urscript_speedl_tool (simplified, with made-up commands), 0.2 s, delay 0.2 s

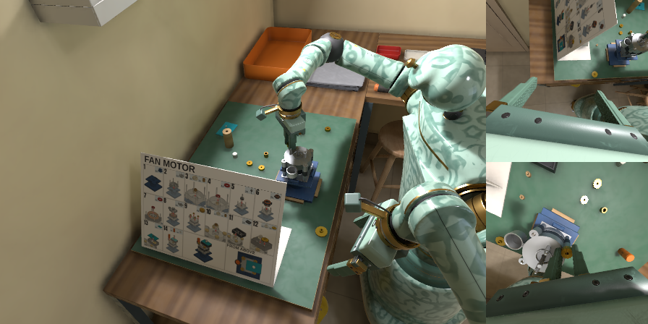R 70 737 781, 0 100 0, -35 0 94, 19. L 139 593 334, -41 86 30, 58 -1 81, 110. Base. Camera 1728, -8 72 69, 99 11 0

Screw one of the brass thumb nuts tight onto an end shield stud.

right: speedl(in_tool([0.000, 0.002, 0.001, 0.00, 0.01, 2.16]), a=5)
right: rq_move(254)
left: speedl(in_tool([0.000, 0.000, 0.000, 0.00, 0.00, 0.00]), a=5)
left: rq_move(0)
set_base([0.000, 0.000, 0.00])
